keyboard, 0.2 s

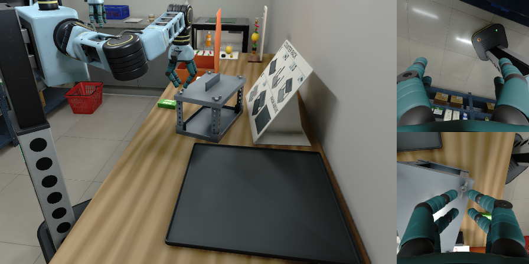R -56 353 989, 0 100 0, -98 1 21, 14, tips 19 -16 131, 19 15 130, -19 16 131, -19 -16 131. L -467 231 1469, 0 100 0, 14 0 -99, 112, tips 19 66 131, 19 -66 131, -19 -66 131, -19 66 131. Base. Camera 1404, 0 49 87, 100 0 0

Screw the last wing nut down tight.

R> a7 r1 s1 q24 z2
